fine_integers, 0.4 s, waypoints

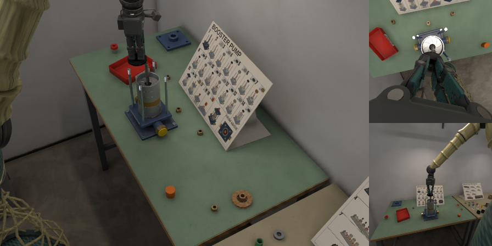R 639 -248 319, -1 0 -100, -87 -50 1, 17. Base. Camera -225 -954 1112, 60 36 -71, 52 -86 0
63917,-24801,31919,27148,-15756,-119,1660,0,0,0

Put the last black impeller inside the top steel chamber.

65252,-27202,31059,27157,-15767,-125,1092,-16,2,-4
